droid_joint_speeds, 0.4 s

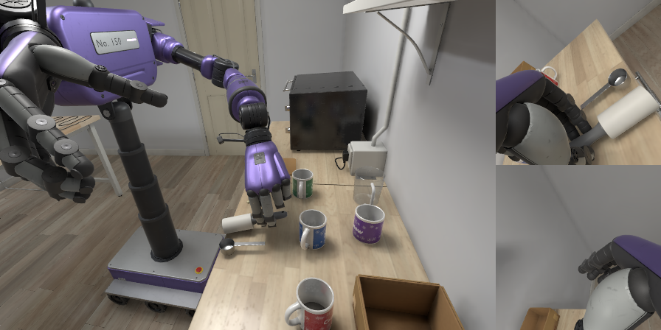R joints 31 105 -25 146 -136 83 -6, 609 -655 1367, 85 7 -53, -3 -98 -19, 168, tips 26 -19 216, 37 182 218, 7 183 219, -22 184 213, -49 181 180. L joints 71 -12 -90 53 72 -43 -15, 757 -337 929, 15 1 -99, -21 98 -2, 22, tips 27 -57 217, 42 -103 219, 11 -106 219, -17 -72 99, -38 -72 90. Torso joints 632. Camera 891 -961 1482, -24 84 -48, 97 22 -10

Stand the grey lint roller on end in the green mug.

[0.00, -0.01, 0.01, 0.00, 0.00, 0.01, 0.00, 0.00, 0.000, 0.000, 0.000, 0.000, 0.000, 0.000, 0.000, 0.000, 0.000, 0.000, 0.000, 0.000, 0.000, 0.000, 0.000, 0.07, 0.15, -0.16, 0.68, -1.15, -0.02, 0.85, 0.96, 0.000, 0.000, 0.000, 0.000, 0.000, 0.000, 0.000, 0.000, 0.000, -0.002, -0.008, -0.002, 0.000, 0.000, 0.000, 0.000]
